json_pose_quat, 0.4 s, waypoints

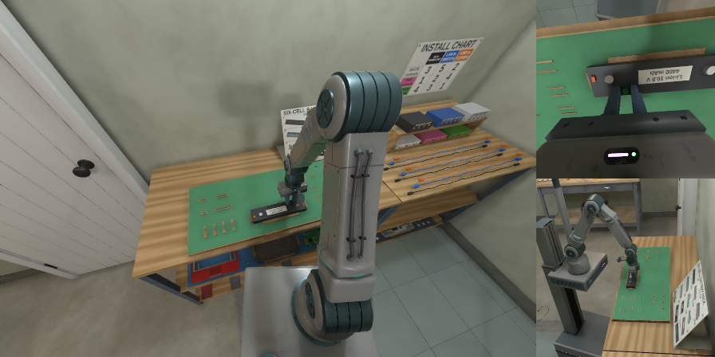R 448 42 62, 0 -1 -100, -25 97 -1, 18. Base. Camera 3 149 719, 66 -1 -75, -2 -100 0
{"arm": {"position": [0.448, 0.042, 0.062], "rotation": [0.000, -0.125, 0.992, -0.003], "gripper": 0.018}, "base": [0.000, 0.000, 0.000]}

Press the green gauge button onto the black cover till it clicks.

{"arm": {"position": [0.440, 0.040, 0.122], "rotation": [0.001, -0.125, 0.992, -0.002]}}
